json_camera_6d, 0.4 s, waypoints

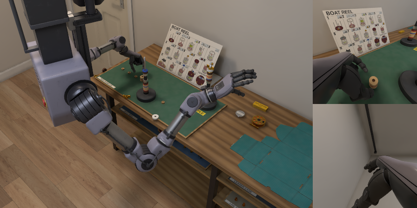R 374 -84 1419, 98 8 17, 17 -74 -65, 96, tips 15 -12 123, 26 105 124, 5 106 125, -16 106 122, -40 102 103. L -114 -225 2199, 23 95 23, -84 31 -43, 29, tips 15 -16 124, 23 -76 126, 5 -43 74, -11 -40 66, -27 -38 59. Base. Camera 1369, -1 -75 -66
{"right": {"position": [0.374, -0.084, 1.419], "rotation": [-0.078, -0.669, 0.739, 0.171, -0.739, -0.651], "gripper": 0.096, "thumb": [0.015, -0.012, 0.123], "index": [0.026, 0.105, 0.124], "middle": [0.005, 0.106, 0.125], "ring": [-0.016, 0.106, 0.122], "little": [-0.040, 0.102, 0.103]}, "left": {"position": [-0.114, -0.225, 2.199], "rotation": [0.482, 0.091, -0.871, -0.845, 0.313, -0.434], "gripper": 0.029, "thumb": [0.015, -0.016, 0.124], "index": [0.023, -0.076, 0.126], "middle": [0.005, -0.043, 0.074], "ring": [-0.011, -0.040, 0.066], "little": [-0.027, -0.038, 0.059]}, "base": [0.000, 0.000, 0.000]}

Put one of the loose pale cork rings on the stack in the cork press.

{"right": {"position": [0.374, -0.084, 1.419], "rotation": [-0.079, -0.669, 0.739, 0.171, -0.739, -0.651], "gripper": 0.096, "thumb": [0.015, -0.012, 0.123], "index": [0.026, 0.105, 0.124], "middle": [0.005, 0.106, 0.125], "ring": [-0.016, 0.106, 0.122], "little": [-0.040, 0.102, 0.103]}, "left": {"position": [-0.116, -0.220, 2.206], "rotation": [0.485, 0.096, -0.869, -0.843, 0.317, -0.435], "gripper": 0.028, "thumb": [0.015, -0.017, 0.124], "index": [0.023, -0.076, 0.125], "middle": [0.005, -0.043, 0.073], "ring": [-0.012, -0.040, 0.065], "little": [-0.027, -0.038, 0.059]}, "base": [0.000, 0.000, 0.000]}
